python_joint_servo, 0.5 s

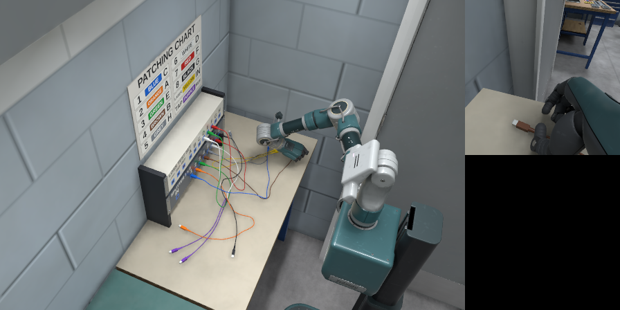R joints 100 69 -131 86 -96 109 29, 344 -544 27, -11 -52 -84, -99 7 8, 6, tips 17 32 107, 18 62 108, 6 44 74, -10 40 66, -22 39 59. Torso joints 632. Base. Camera 146 774 1345, 25 -65 -72, -92 -39 4
arm.servo_j([1.741, 1.206, -2.285, 1.498, -1.678, 1.895, 0.505])
arm.gripper.move(0.006)
arm.move_thumb(0.017, 0.032, 0.107)
arm.move_index(0.018, 0.062, 0.108)
arm.move_middle(0.006, 0.044, 0.074)
arm.move_ring(-0.010, 0.040, 0.066)
arm.move_little(-0.022, 0.039, 0.059)
torso.move(0.632)
base.move(0.000, 0.000, 0.000)

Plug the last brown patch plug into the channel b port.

arm.servo_j([1.640, 1.158, -2.285, 1.340, -1.662, 1.798, 0.446])
arm.gripper.move(0.007)
arm.move_middle(0.006, 0.044, 0.073)
arm.move_ring(-0.010, 0.040, 0.065)
